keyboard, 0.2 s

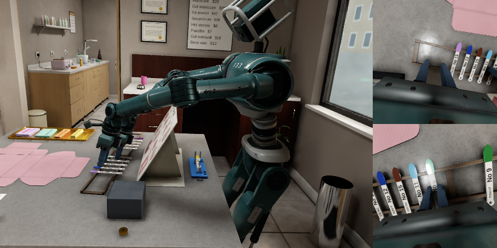R -294 525 1234, -27 96 2, 4 -1 100, 12. L -296 449 991, -27 96 2, 6 0 100, 28. Base. Camera 547, 1 28 96, 100 -5 0

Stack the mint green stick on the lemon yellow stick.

R> d1 r15 x12
